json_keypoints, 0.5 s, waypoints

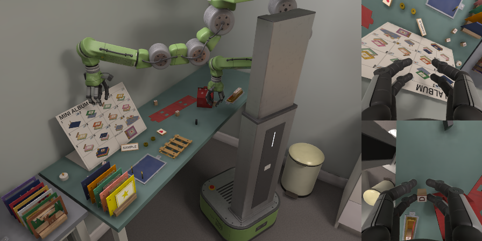R 237 71 84, 0 1 -100, 82 57 1, 17, tips 18 -17 147, 18 17 146, -18 17 146, -18 -17 146. L 288 730 289, 0 0 -100, -70 72 0, 39, tips 18 28 147, 18 -28 147, -18 -28 147, -18 28 147. Base. Camera -874 966 925, 71 -42 -56, -52 -85 -2
{"right": {"points": [237.3, 69.7, 203.9, 222.1, 60.6, 83.8, 252.6, 81.8, 84.0], "thumb": [18.4, -16.7, 146.7], "index": [18.4, 16.5, 146.2], "middle": [-18.4, 17.4, 146.4], "ring": [-18.4, -17.3, 146.4]}, "left": {"points": [288.2, 730.4, 409.3, 267.7, 751.2, 289.2, 309.0, 708.8, 289.4], "thumb": [18.4, 27.6, 146.8], "index": [18.4, -27.6, 146.8], "middle": [-18.4, -27.5, 147.0], "ring": [-18.4, 27.5, 146.5]}, "base": [0.0, 0.0, 0.000]}

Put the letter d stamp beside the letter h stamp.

{"right": {"points": [305.9, -108.9, 198.8, 288.4, -116.6, 78.9, 322.6, -101.0, 78.8], "thumb": [18.4, -16.5, 146.7], "index": [18.4, 16.8, 146.3], "middle": [-18.4, 12.5, 144.9], "ring": [-18.4, -12.5, 144.9]}, "left": {"points": [288.0, 730.2, 409.4, 267.5, 751.1, 289.3, 308.9, 708.6, 289.5], "thumb": [18.4, 27.0, 146.7], "index": [18.4, -27.7, 146.8], "middle": [-18.4, -27.6, 147.0], "ring": [-18.4, 27.6, 146.5]}, "base": [-0.1, -0.1, 0.000]}
